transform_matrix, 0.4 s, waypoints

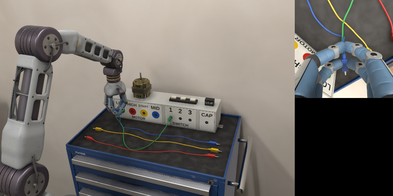R 810 -50 96, -1 1 -100, -80 60 1, 0, tips 19 -3 146, 18 5 147, -18 11 146, -18 -9 146. Camera -199 -690 737, 81 39 -44, 40 -91 -6
matrix: -0.603 -0.798 -0.006 0.810 -0.798 0.603 0.007 -0.050 -0.001 0.009 -1.000 0.096; gripper: 0.000; thumb: 0.019 -0.003 0.146; index: 0.018 0.005 0.147; middle: -0.018 0.011 0.146; ring: -0.018 -0.009 0.146

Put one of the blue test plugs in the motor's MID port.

matrix: -0.922 -0.386 -0.012 0.812 -0.386 0.922 0.002 -0.117 0.010 0.006 -1.000 0.094; thumb: 0.019 0.033 0.118; index: 0.018 -0.045 0.100; middle: -0.018 -0.036 0.107; ring: -0.018 0.038 0.105
